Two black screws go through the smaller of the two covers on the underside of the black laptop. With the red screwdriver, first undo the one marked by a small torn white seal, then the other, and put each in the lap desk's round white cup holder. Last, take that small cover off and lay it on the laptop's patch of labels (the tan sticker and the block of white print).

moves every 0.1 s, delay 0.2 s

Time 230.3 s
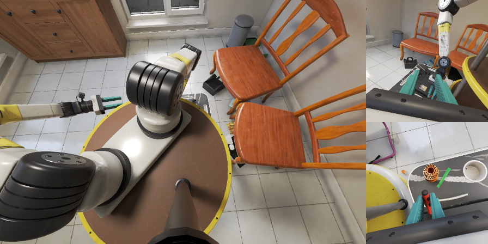C569 R455757355461592496493501600018e509616386 L404668355585534539542500409040e340571280

R501500500499500517500e567533414
R503500500499500514500e548535410
R502499500500500512500e524528431
R502500500500500510500e506515466
R500499500e500506491
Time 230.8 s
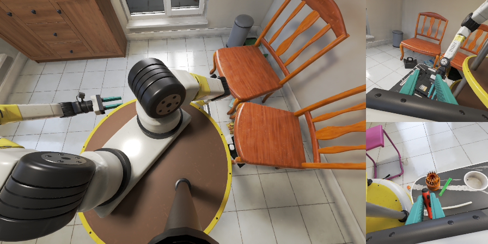C569 R455757355435576494492501600017e545631348 L404668355585534539542500409040e340571280

R499499501500500502500e499501499
Re499500501
hold
hold
R501499499500500500490
hold
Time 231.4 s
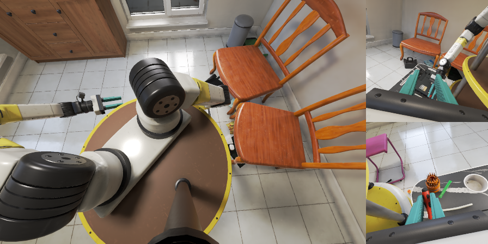C569 R455757355430571494492500600017e547635339 L404668355585534539542500409040e340571280

hold
hold
hold
hold
hold
